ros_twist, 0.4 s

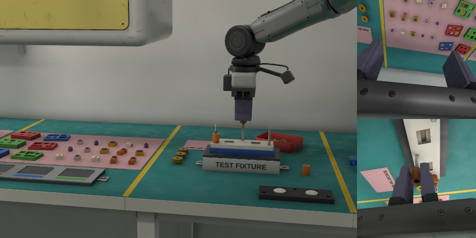R 477 -243 123, 0 0 -100, -100 0 0, 15. L 448 107 295, 0 0 -100, 0 100 0, 94. Base. Camera -658 -294 369, 96 18 -22, 18 -98 0

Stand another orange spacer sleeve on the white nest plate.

right_twist: {linear: {x: 0.000, y: 0.000, z: -0.024}, angular: {x: 0.00, y: 0.00, z: 0.00}}
right_gripper: {position: 0.000}
left_twist: {linear: {x: 0.000, y: 0.000, z: 0.000}, angular: {x: 0.00, y: 0.00, z: 0.00}}
left_gripper: {position: 0.094}
cmd_vel: {linear: {x: 0.000, y: 0.000}, angular: {z: 0.000}}
